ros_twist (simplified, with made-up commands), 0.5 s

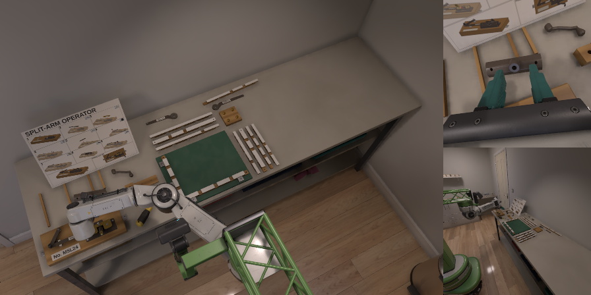R 889 442 945, 75 -17 -64, -22 -98 0, 40. Base. Camera 117 259 2460, 44 -25 -86, -44 -89 4

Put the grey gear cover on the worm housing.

twist: {linear: {x: 0.059, y: 0.000, z: -0.029}, angular: {x: -0.01, y: 0.00, z: -0.03}}
gripper: {position: 0.040}
cmd_vel: {linear: {x: 0.000, y: 0.000}, angular: {z: 0.000}}
